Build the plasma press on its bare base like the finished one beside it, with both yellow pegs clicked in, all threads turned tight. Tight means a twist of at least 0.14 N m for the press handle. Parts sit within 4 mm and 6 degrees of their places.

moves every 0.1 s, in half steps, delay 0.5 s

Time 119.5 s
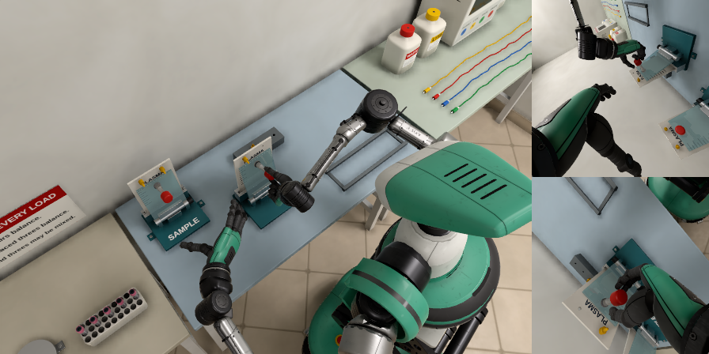C558 R497751409440524576536593499035t515522624i523572625m506572625r490540566l479539560e568710431 L460719353440525576421499438096t515527614i521379615m504378615r487378612l472383592e521725241

hold
hold
R498500499498500504500t500502500i500498500m500497500
R500500496497500505500t500504500i500496500m500495500
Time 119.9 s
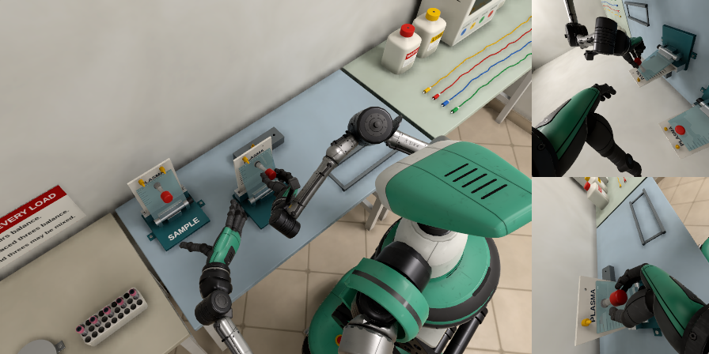C558 R496751409440524576575549544035t515522624i523572625m506572625r490540566l479539560e561704413 L460719353440525576421499438096t515527614i521379615m504378615r487378612l472383592e521724240

R502500496497502505500t500504500i500496500m500495500
R500500500495502504500t500504500i500496500m500495500
Rt500503500i500496500m500499500
R500500500493502510500t500503500i500496500
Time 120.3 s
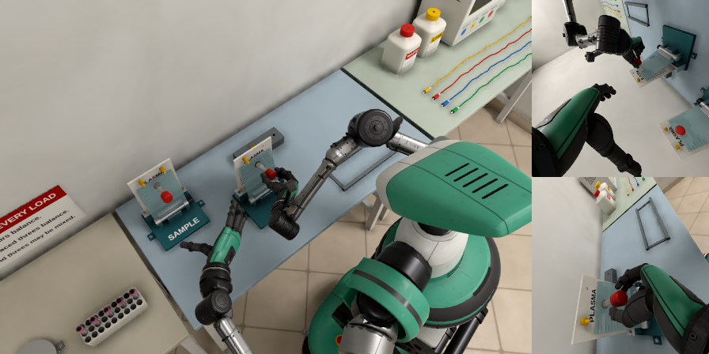C558 R497751409440525576578541547035t515522624i523572625m506572625r490540566l479539560e560703411 L460719353440525576421499438096t515527614i521379615m504378615r487378612l472383592e521724240

R501500498473512535500t500499500i501500500m500498499e508530549 Le500502500
R500500500450522562500t501508498i500497499m500493498r500500499l500500499e519546580
R502500505441526575500t502516495i499493497m500490496r500500497l501500497
R502498505439526579500t503522493i498489497m499489496e542510579
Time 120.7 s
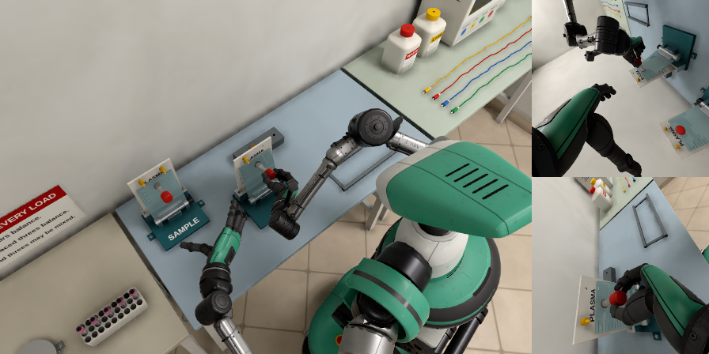C558 R497751409440525576577545546026t515526624i523567625m506567626r490540566l479539560e560703411 L460719353440525576421499438096t515527614i521379615m504378615r487378612l472383592e521724240

R501498503439526579500r500500497l501501497
R502500501439526579500r500500497l501501497
R501500503439526579500r500500497
R501500503439524579500r500500497l500500498
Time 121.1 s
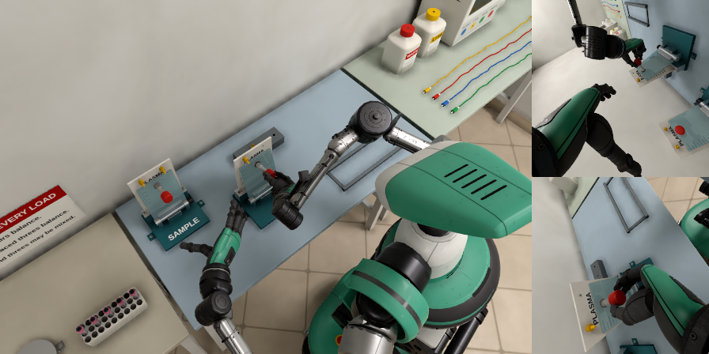C558 R497752409440525576561576522023t515527624i524566625m506565625r490540566l478539559e562708420 L460719353440525576421499438096t515527614i521379615m504378615r487378612l472383592e521725241

R502502501439524579500e564568563
R504502502439526579500i498489497r500501497l500500498
R502502501439526579500
R502504501440524579500
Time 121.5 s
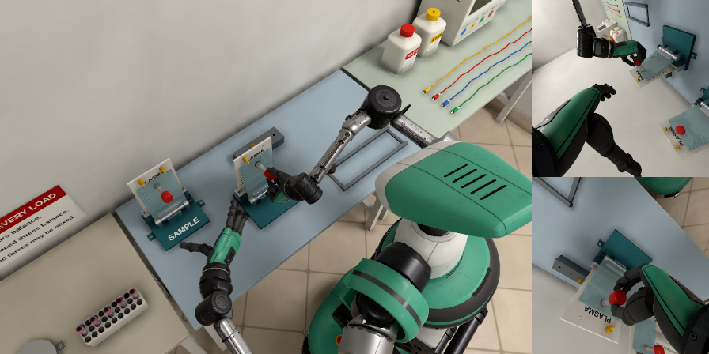C558 R497752409441525577506596473021t514529624i524565625m506565625r490540561l479540555e572713437 L460719353440525576421499438096t515527614i521379615m504378615r487378612l472383592e521725241

R502504501440524579500r499501499l500501499
R500504500439526579500
R500504500440526577500e528602481
R500504500441526578500r500501499l500501499
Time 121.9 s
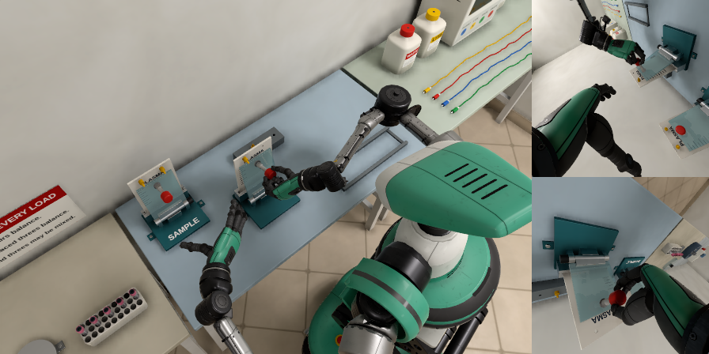C558 R497752409441525577454568442021t514529624i524565625m505565625r490540559l479540553e586726451 L460719353440525576421499438096t515527614i521379615m504378615r487378612l472383592e521724240

R500504500440526579500e508598455
R498504499440528579500
R498504499440528579500e482578432
R499504497439528579500
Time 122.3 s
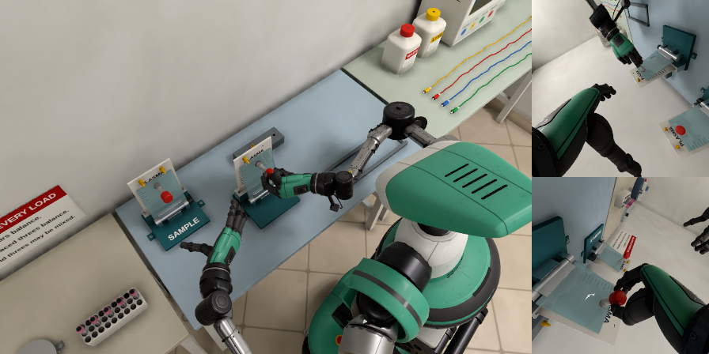C558 R497752410441526576420491441021t514529624i524565625m505565625r490541557l479541552e596747454 L460719353440525576421499438096t515527614i521379615m504378615r487378612l472383592e521724241

R499504497439526579500e462554417
R496502498439528579500
R496502498439528579500e451532404
R497502496440528577500e446514409
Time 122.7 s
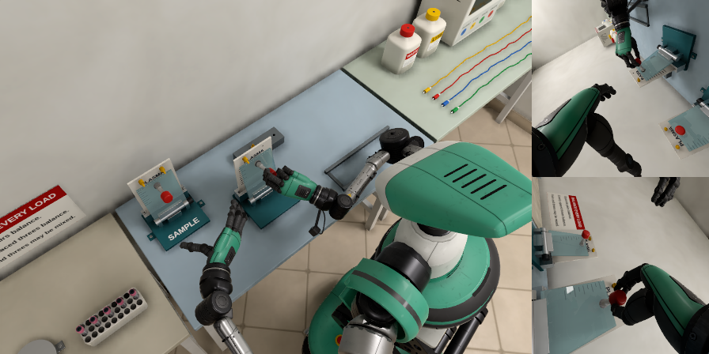C558 R497752409440526576437426475021t514529624i524565625m505565625r490542556l478542551e598768444 L460719353440525576421499438096t515527614i521379615m504378615r487378612l472383592e521725241

R496502498440528577500e433484429
R496500498442526571500
R498500499463516544500
R500500500487506516500
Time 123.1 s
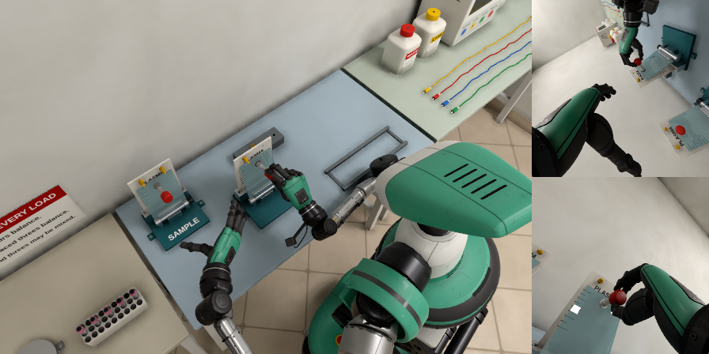C558 R497752409440525576490404525021t515529624i524565625m505565625r490542556l478542551e591780427 L460719353440525576421499438096t515527614i521379615m504378615r487378612l472383592e521725241

R500500500i498488496r500501499
hold
Rt503515496i499491497m500493497r500501500
R499500497501498498500t501505499i500497499m500497499r500500501
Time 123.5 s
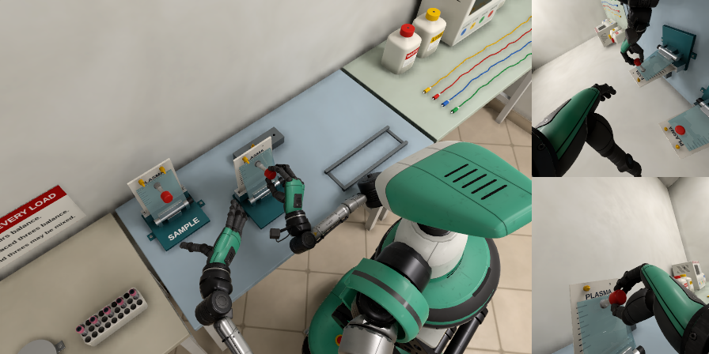C558 R497752409440525576545431557021t515529624i524565625m505565625r490542556l478542551e579780410 L460719353440525576421499438096t515527614i521379615m504378615r487378612l472383592e521725241

R499500497502498496500t500499500i500501500m500501500r500499500
R500500500502498496500t500499500i500501500r500499500
R500500500507496490500t500498500i500502500m500502500e499492520
R500500500527488465500t500498500i500502500m500502500e508482558
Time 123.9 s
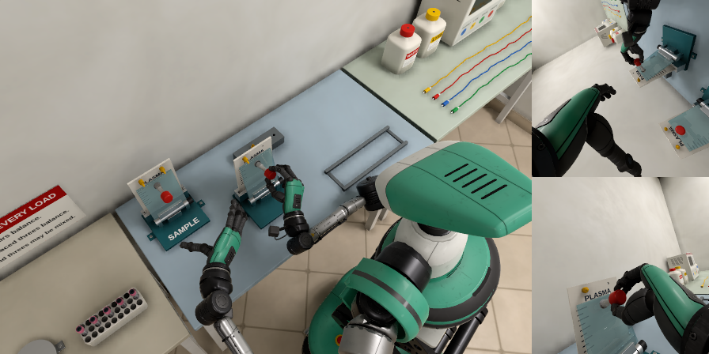C558 R497752409441524577548434558021t515529624i524565625m505565625r490543556l478542551e578780407 L460719353440525576421499438096t515527614i521379615m504378615r487378612l472383592e521725241

R502500501550480438500t500496500i499505500m500505500r500500502l500499501e540504566
R503500504559476425500i499504500l500499503e566524559
R504500502563474422500t500497500i500502500m501503500r500499506l500499503
R502500501563472422500r500499504l501499506
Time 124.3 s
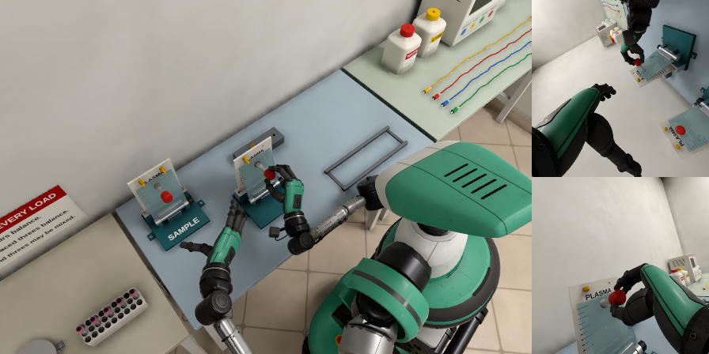C558 R497753409440525576545432558025t515527624i524567625m505567625r490542556l478542551e578780408 L460719353440525576421499438096t515527614i521379615m504378615r487378612l472383592e521725241

R502500501563472422500l500500504
R502500501563474422500r500500502l500500503e540448584
R502500501561474421500t500499501l500500502
R502498501561474421500r500500502e519426571
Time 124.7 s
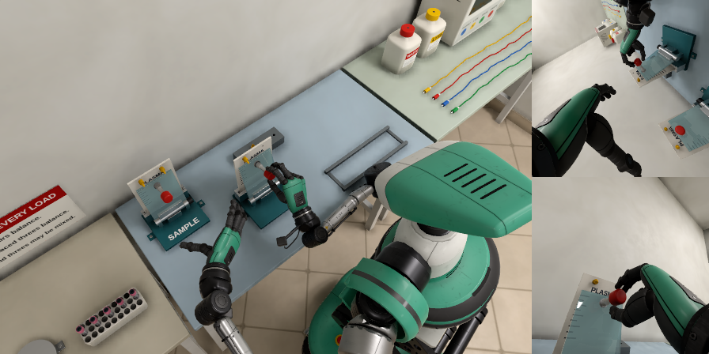C558 R497753409441525576499405531033t515523624i523572626m505571625r490542558l478541553e586781420 L460719353440525576421499438096t515527614i521379615m504378615r487378612l472383592e521725241

R502496501560472423500r500500502
R500498500561472421500r500500502e496404552
R499498502561474421500l501499501
R500498500561474421500r500499501
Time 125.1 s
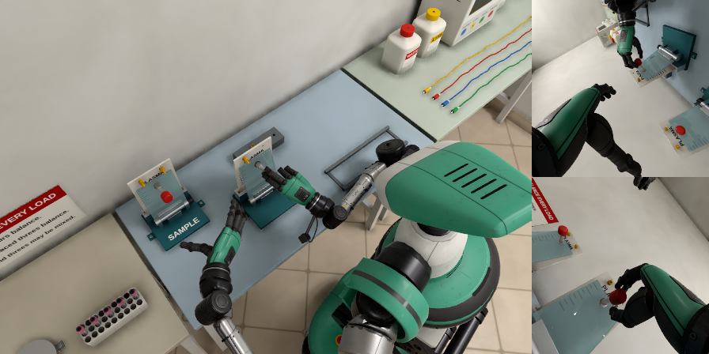C558 R497753409441524577443420481035t515522624i524572626m506572625r490541562l478540557e596774438 L460719353440525576421499438096t515527614i521379615m504378615r487378612l472383592e521725241

R500498500560474421500
R500498500560474421500
R500498500560474419500
R501500498560474419500
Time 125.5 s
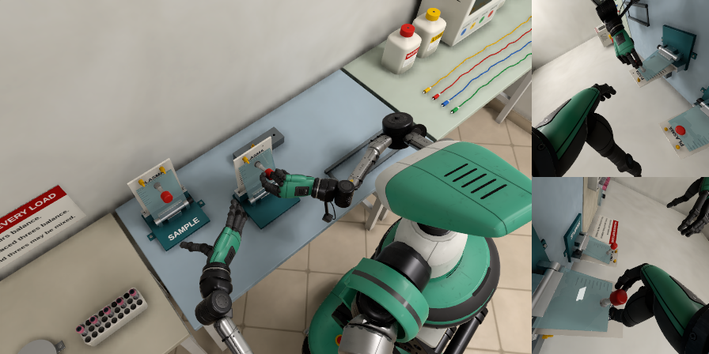C558 R497752410440524577420482443036t515521625i524572626m506572625r490541565l478540559e598756451 L460719353440525576421499438096t515527614i521379615m504378615r487378612l472383592e521725241

R499500497560474421500e439414452
R499498497560476421500
R499498497561476421500e440432430
R499500497561474421500
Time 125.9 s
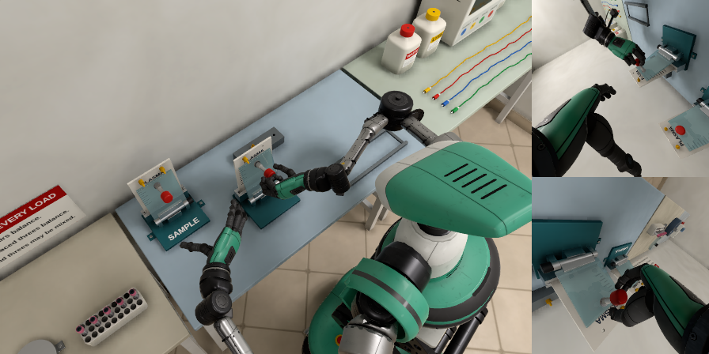C558 R497752410440523577442554438036t515521625i524572626m506572625r490540566l479539560e590735453 L460719353440525576421499438096t515527614i521379615m504378615r487378612l472383592e521725241

R500498500561474421500e447472425
R501498498561476421500
R499500497561476421500
R499500497561474421500e464472413
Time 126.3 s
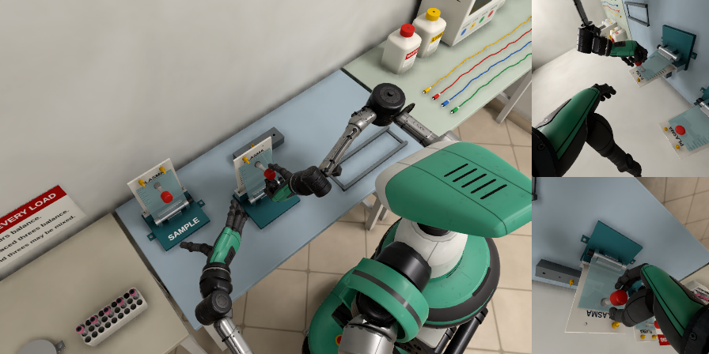C558 R497752410440524576491593464036t515521625i524572626m506572625r490540566l479539560e577717443 L460719353440525576421499438096t515527614i521379615m504378615r487378612l472383592e521725241

R499500497557476426500e477456409
R500498500535486455500
R500498500512496486500
hold
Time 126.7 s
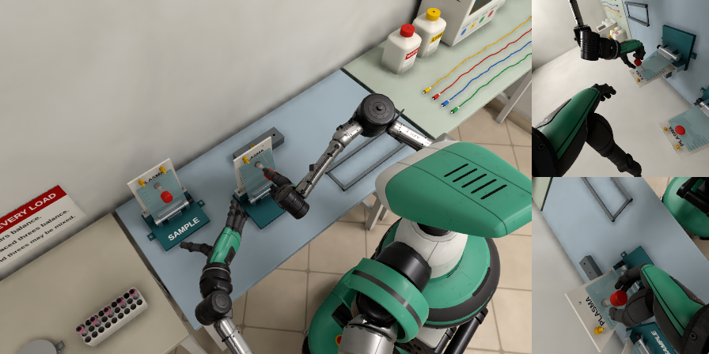C558 R497751409440524576555581518036t515521625i524572626m506572625r490540566l479539560e566709427 L460719353440525576421499438096t515527614i521379615m504378615r487378612l472383592e521725241

hold
R502502501497500501500t500504500i500497500m500497500
R501500498496500503500t500506500i500494500m500495500
R501500498497502505500t500506500m500495500
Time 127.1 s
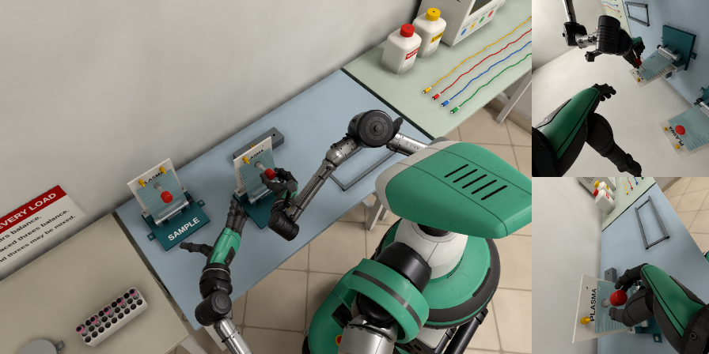C558 R496751409440524576578542547036t515521625i524572626m506572625r490540566l479539560e560703410 L460719353440525576421499438096t515527614i521379615m504378615r487378612l472383592e521724241

R500500500497502505500t500506500i500494500m500495500
R500500500495500504500t500505500i500494500m500499500
R500500500493502510500t500504499i499498499m500498499e503506515
R500500500473512535500t501513496i499495498m500493497r500500498l500501498e510532550
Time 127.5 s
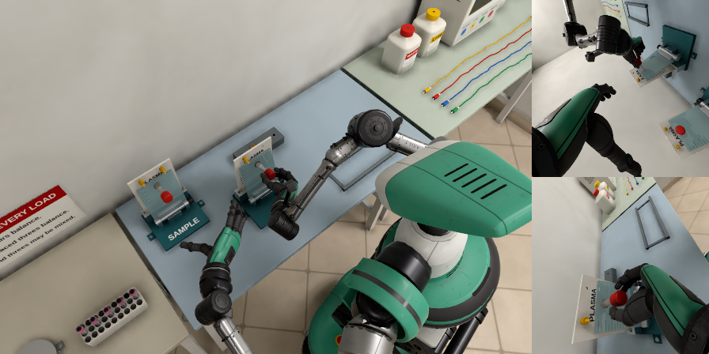C558 R496751409440525576578542547032t515523625i524570626m506570625r490540566l479539560e560703411 L460719353440525576421499438096t515527614i521379615m504378615r487378612l472383592e521725241

R501500503450522562500t502517494i498492497m499491496r500500497l500500497e520550583
R502500505441526575500t503517495m499491497l501500497
R500500504439526579500t503519494i498490497m499490497r500500497l501500497
R502500501439526579500t503521493m500490496r500500497
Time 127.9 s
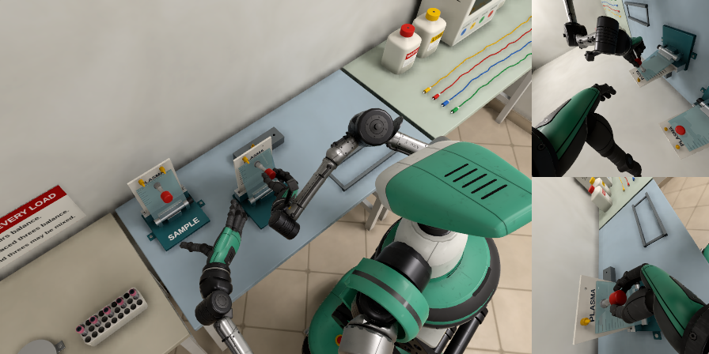C558 R496751409440525576576546545024t515527625i524565626m507568626r490540566l479539560e561703411 L460719353440525576421499438096t515527614i521379615m504378615r487378612l472383592e521725241

R502500501439524579500t503522492i499489497m500490496r500500497l500500498
R502500501439524579500r500500497l500500498
R502500501437526578500t502522493m500489496l500500498
R502502501439526579500
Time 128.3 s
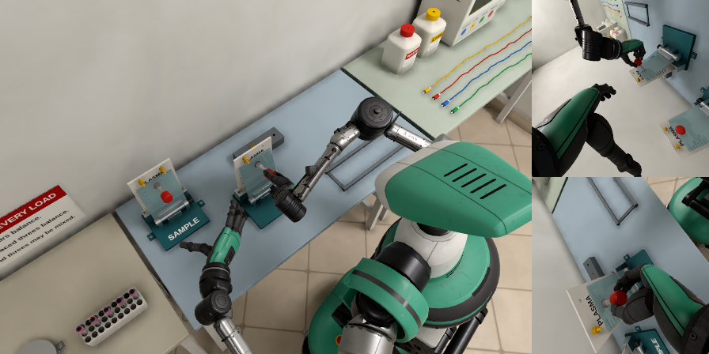C558 R497751409441525577549586510022t515529624i524565625m506566625r490540563l479539557e564710425 L460719353440525576421499438096t515527614i521379615m504378615r487378612l472383592e521725241

R502502501439524579500r499501498l500501498
R502502501439524579500
R502502501439526579500
R500502500440526579500t503522493r500502499l500501499
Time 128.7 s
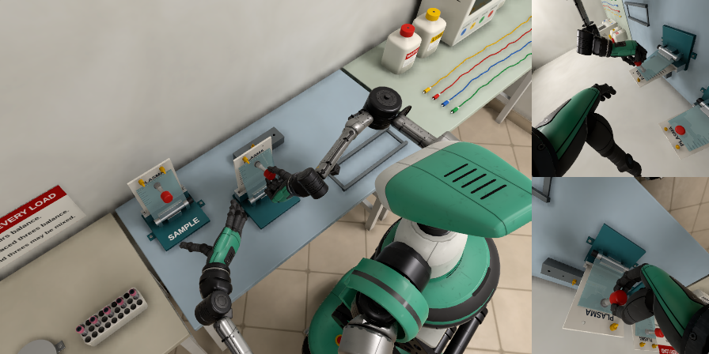C558 R497752409441525577491592463021t515529624i524565625m506566625r491540559l479539554e575719442 L460719353440525576421499438096t515527614i521379615m504378615r487378612l472383592e521725241

R500502500440526579500
R500502500440526579500e533600479
R500502500440526579500
R501502498440526579500e511596449
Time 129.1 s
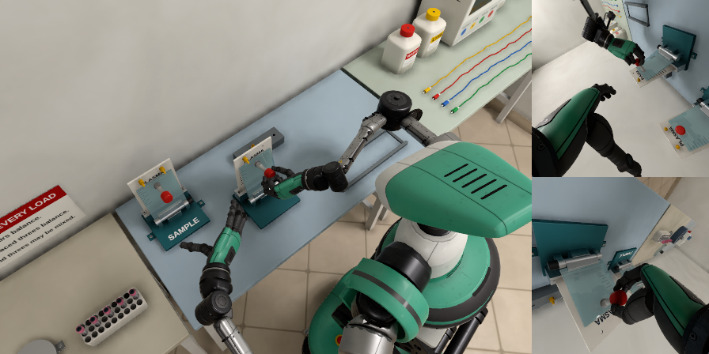C558 R497752410441526576438545436021t514529624i524564625m507566625r490541557l479540552e589734452 L460719353440525576421499438096t515527614i521379615m504378615r487378612l472383592e521725241

R501502498439526579500
R499502497439526579500e483576428
R499502497440528579500
R499500497440528579500e459550413
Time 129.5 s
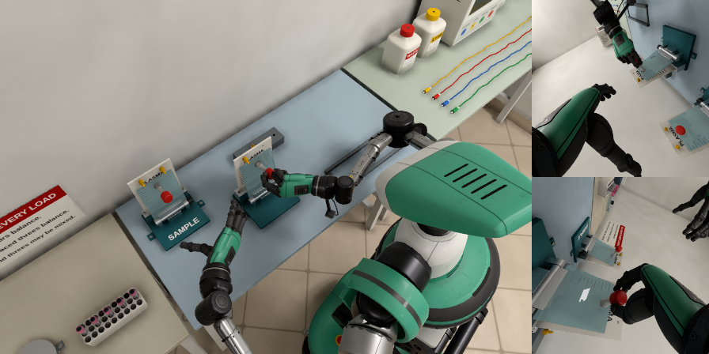C558 R497752410441526576420482443021t515529624i525565625m507567625r490542556l478541551e598755452 L460719353440525576421499438096t515527614i521379615m504378615r487378612l472383592e521725241

R499500497439528579500
R499500497439528579500e450528406
R499500497438526576500e440506417
R498500499438526576500e427474441
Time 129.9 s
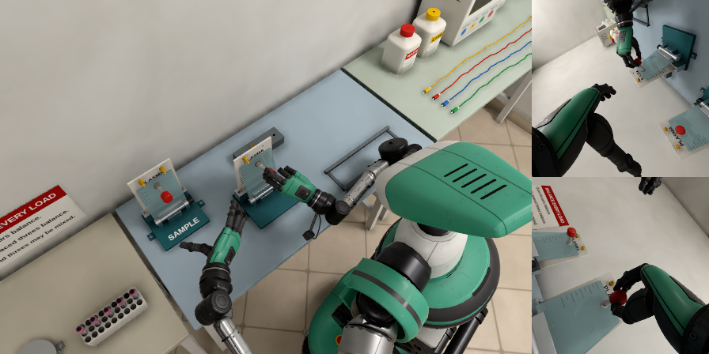C558 R497753410440526576448415487021t515530624i525565625m507567625r490542556l478541551e599774439 L460719353440525576421499438096t515527614i521379615m504378615r487378612l472383592e521725241

R498500499442524571500e437472443
R498500499465516545500
R500500500487506516500
hold
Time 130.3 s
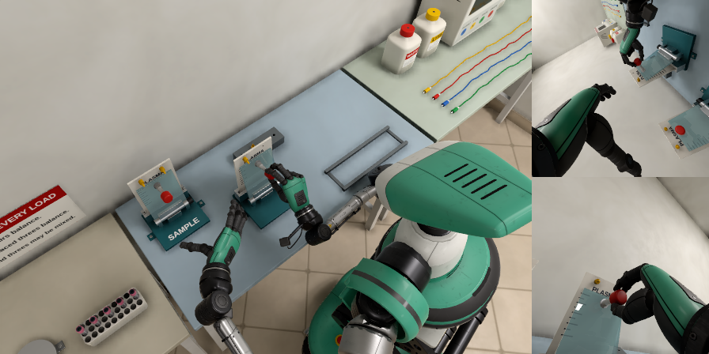C558 R497753409440525576506407535021t515530624i525565625m507567625r490542556l478541551e590783420 L460719353440525576421499438096t515527614i521379615m504378615r487378612l472383592e521725241

hold
R500500500501500498500t502516495i498491497m499491497r500501500
R500500500502498496500t501505499i499497499m500497499
R500500500503498495500t500499500i500501500m500501500r500499500
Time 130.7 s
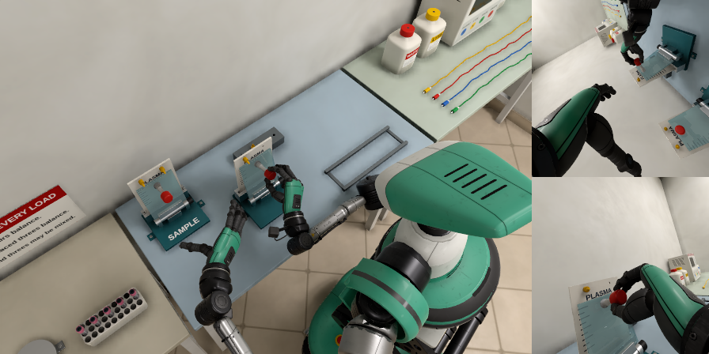C558 R496753409440524576547434558021t515530624i525565625m507567625r490542556l478541551e578779408 L460719353440525576421499438096t515527614i521379615m504378615r487378612l472383592e521724241

R502500501507498490500t500499500i500501500r500499500e499494520
R502500501527488466500t499499500i500502500m500502500e509486557
R501500503548478439500t499498500i500502500m500502500e541506564
R501500503559476427500t499494500i500505500m500505500r500500501l500499501e565524557
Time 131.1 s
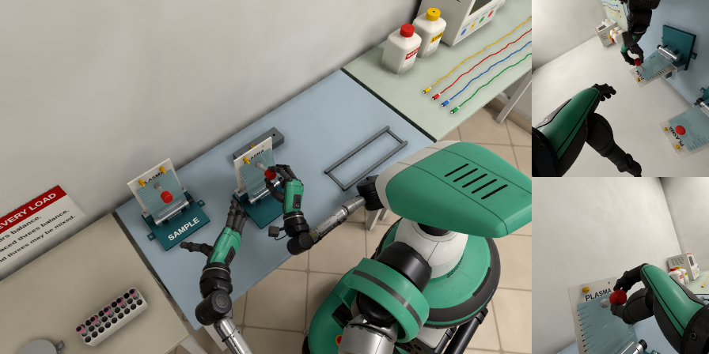C558 R497753409440525576547434558021t515530624i525565625m506567625r490542556l478541551e578779408 L460719353440525576421499438096t515527614i521379615m504378615r487378612l472383592e521724241

R504500502562474424500m500503500r500498503l500499503
R502500501562474424500i499503500r500499506
R500500500561474426500l501499506
R502500501559474425500i499500500r500500503e541452582
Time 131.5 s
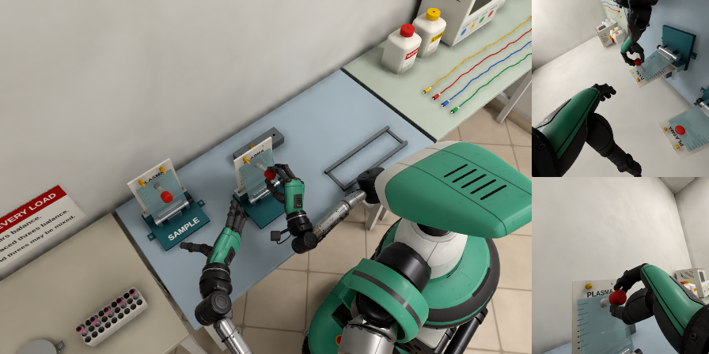C558 R497753409440525576536423553026t516527624i525567626m506568625r490542556l478541551e579778414 L460719353440525576421499438096t515527614i521379615m504378615r487378612l472383592e521725241

R502498501560474423500r500500502l500500503
R502498501560474423500r500500502l500500502e524428571
R502498501559474425500r500500502
R501498503559474425500r500500502e499410554
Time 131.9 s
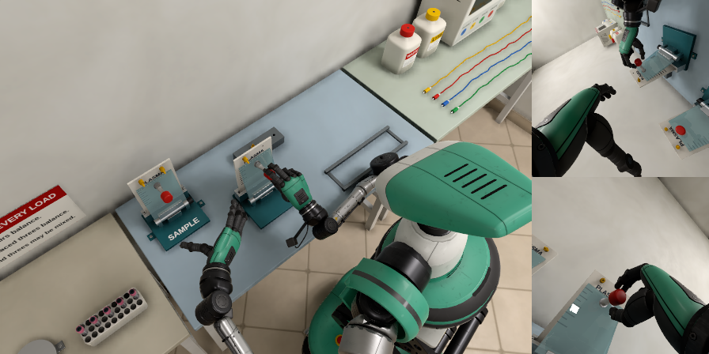C558 R497753409441525577470405508036t515522624i524572626m506572625r490540561l478540554e592779428 L460719353440525576421499438096t515527614i521379615m504378615r487378612l472383592e521725241

R499498502559474422500r500500502l500500501
R500498500559474422500
R501498498559474422500e468396515
R501498498559474422500
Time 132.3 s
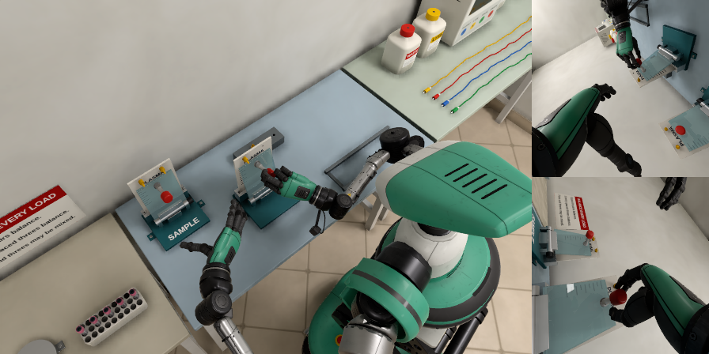C558 R497753410441524577427443462036t515521624i523572626m506572625r490541564l478539558e598767444 L460719353440525576421499438096t515527614i521379615m504378615r487378612l472383592e521724241

R500498500559474422500
R498500499559476422500
R499498497554478427500
R501500498533486454500
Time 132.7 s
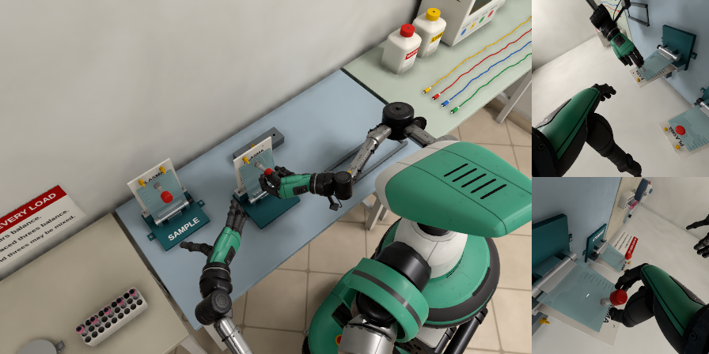C558 R497752410440524577424513437036t515521624i523572626m506572625r490540566l478539560e596747453 L460719353440525576421499438096t515527614i521379615m504378615r487378612l472383592e521725241

R503500499509494482500
hold
hold
R500500500498502504500t500503500i500496500m500497500
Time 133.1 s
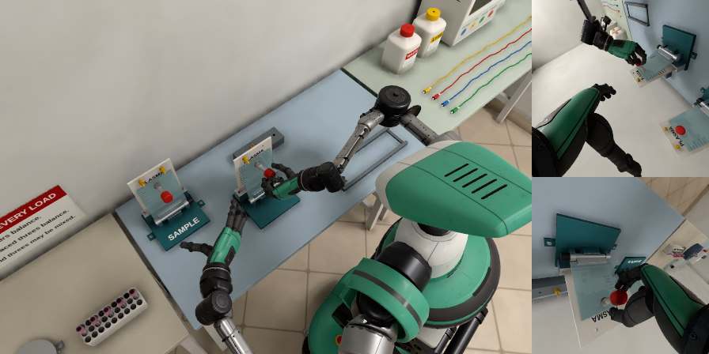C558 R497752410440523577461575447036t515521624i523572626m506572625r490541566l478539560e585727451 L460719353440525576421499438096t515527614i521379615m504378615r487378612l472383592e521724241

R499500497497502505500t500505500i500494500m500495500
R501500498497502505500t500505500i500494500m500495500
R502498501495502504500t500505500i500494500m500494500
Rt500504500i500494500m500497500
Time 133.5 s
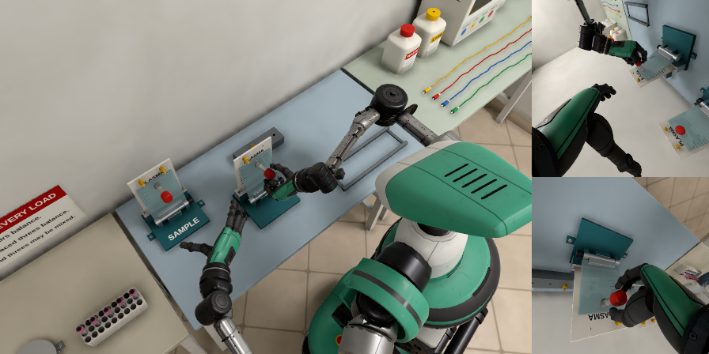C558 R497752410440525576475584453036t515521624i523572626m506572625r490541566l478539560e581722447 L460719353440525576421499438096t515527614i521379615m504378615r487378612l472383592e521724241

R500500500493502510500t500501499i500498499m500498499
R500500500472512537500t501512497i499494498m500494497r500500499l501500499
R501500503451522564500t502523492i498489496m499489495r500500497l501500497
R501500503441524575500t504529489i498485495m499485494
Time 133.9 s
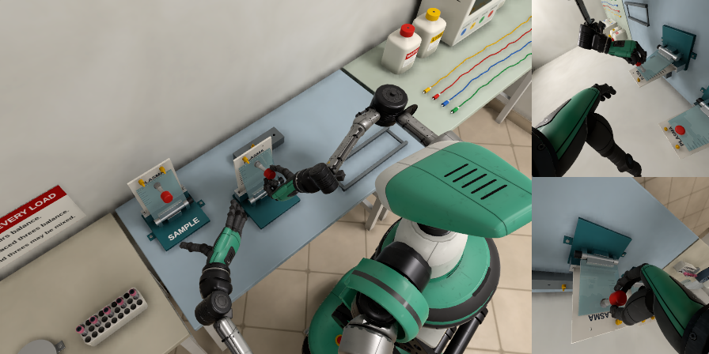C558 R497752409440525576472583451026t515526624i524566626m506568626r490541566l478539560e581722448 L460719353440525576421499438096t515527614i521379615m504378615r487378612l472383592e521724241

R502500501439524579500r500500497l501500497e553586519
R500502500439526579500t504527490i497485495m500485494r500500497
R500502500439526579500l500500498
R500502500440526579500r500500497l500500498e526602473
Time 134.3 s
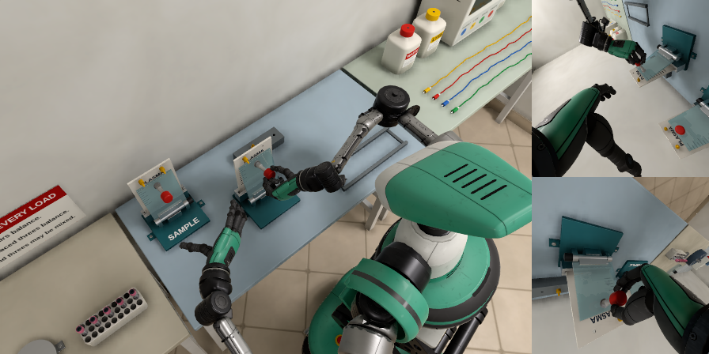C558 R497752410441525577454567442022t514528624i524564625m507566625r490541565l479539559e584726450 L460719353440525576421499438096t515527614i521379615m504378615r487378612l472383592e521724241

R500500500440528579500
R498500499439528579500r499500497l500501498e499592445
R498500499438528580500
R500500500440528581500t509527490i498486495m498484493r500501498l500501498e477570427
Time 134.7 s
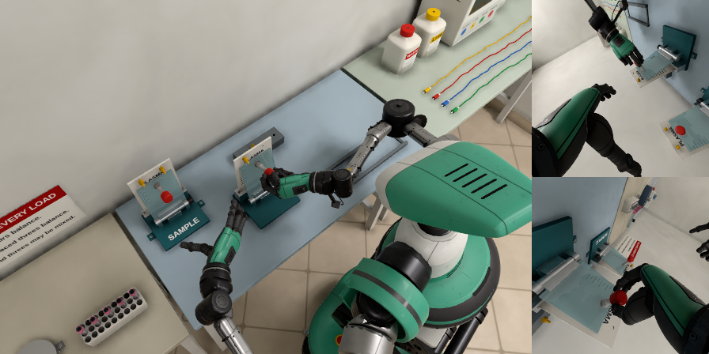C558 R497752410440526576421500438021t514529624i524564625m507566625r491540561l479539556e595745454 L460719353440525576421499438096t515527614i521379615m504378615r487378612l472383592e521725241

R500500500500500500500
R502498501t514527490m498482493r500501499l500501499
hold
hold
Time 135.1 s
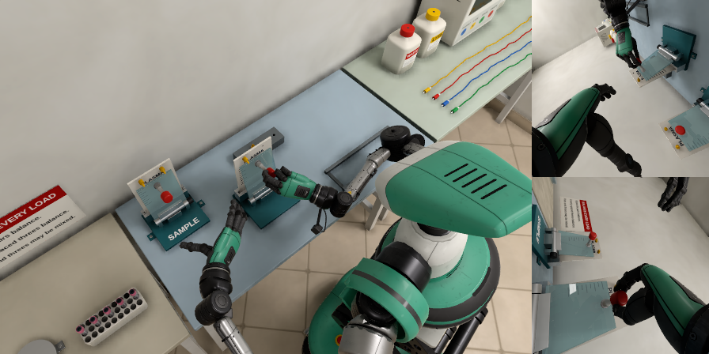C558 R497753409440526576433432470020t510530623i524563625m507567625r490540558l479540553e599766446 L460719353440525576421499438096t515527614i521379615m504378615r487378612l472383592e521725241

Rm500484494r500501499
hold
R502500501495502504500t511529489i497485495m500483493r500502499
R500500500492504511500t511530488i497484494
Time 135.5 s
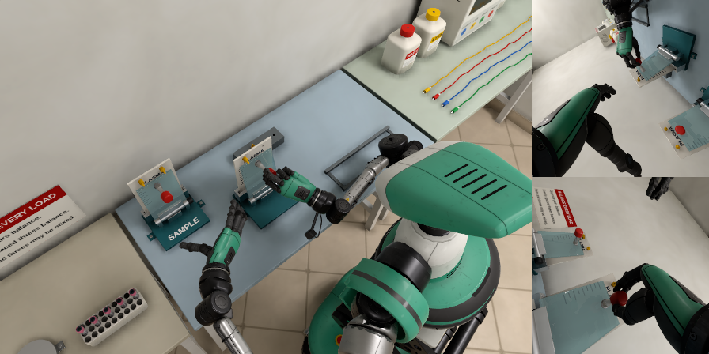C558 R497753409440526576437426476020t512530624i524563625m505567625r490541557l478541551e598771441 L460719353440525576421499438096t515527614i521379615m504378615r487378612l472383592e521724241

R500500500492504511500
hold
hold
Rt509522493i497489496m499487495
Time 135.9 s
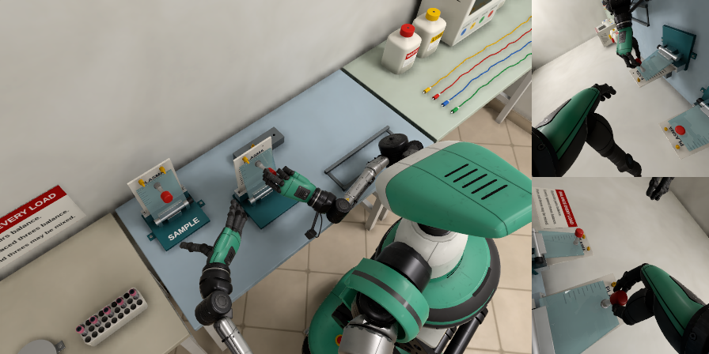C558 R497753409440526576437426476020t512530624i524563625m506567625r490542556l478541551e598771441 L460719353440525576421499438096t515527614i521379615m504378615r487378612l472383592e521724241

Rt503506499i499497499m500496499
Rt500499500i500501500m500501500
Rt501499500i500501500m500501500
Rt501498500i500502500m500501500
Rt501498500i500502500m500502500
Rt501494500i500507500m500505500r500499502l500499501
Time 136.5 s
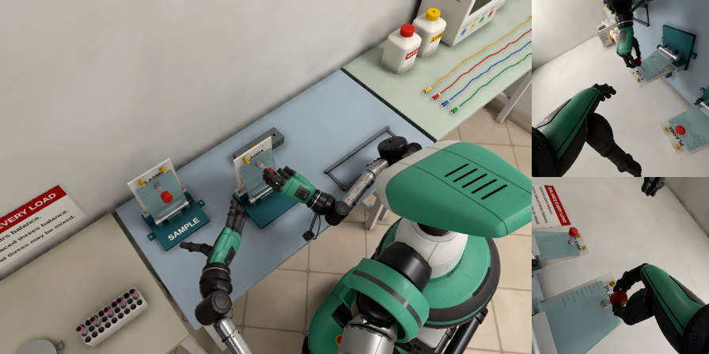C558 R497753409440526576441422481020t511530624i524563625m507567625r490543556l478542551e598773440 L460719353440525576421499438096t515527614i521379615m504378615r487378612l472383592e521724241

Rt502495500i499508500m499505499r500498504
Rt503497501i499505500m499502500r500497505l501498505
Ri499501500m499499500r500499506l501499504
R501498498m500498500r500499504
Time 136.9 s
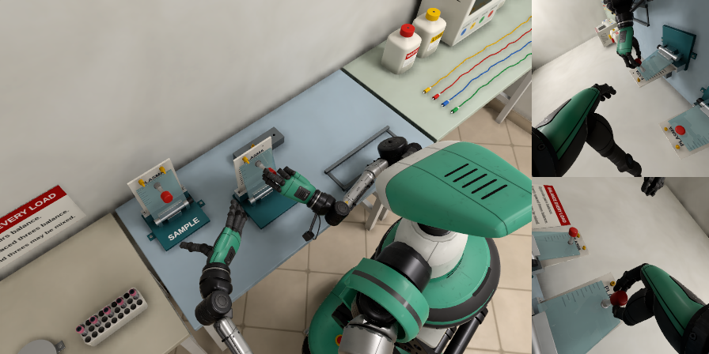C558 R497753409440526576441421481024t511527624i525565625m507569626r490543556l478542551e598773439 L460719353440525576421499438096t515527614i521379615m504378615r487378612l472383592e521724241

R507496490t501500500r500500504l500500502e496498500
R516492482e495500497
R523490474l500500502e495504493
R524478472496500498500l500500502e491502491
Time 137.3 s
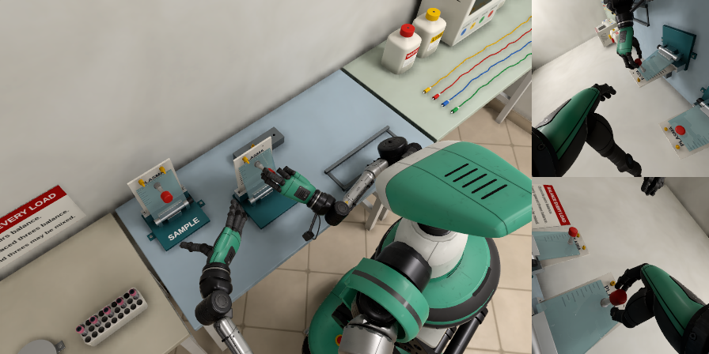C558 R497753409440526576441421481036t513522624i524573625m507574625r490541560l478540553e598773439 L460719353440525576421499438096t515527614i521379615m504378615r487378612l472383592e521724241

R519442490489496490500r500500501e484488501
R510412512483492480500e477472510
R499404533481492476500e474462516
R489406546481492476500e473456517
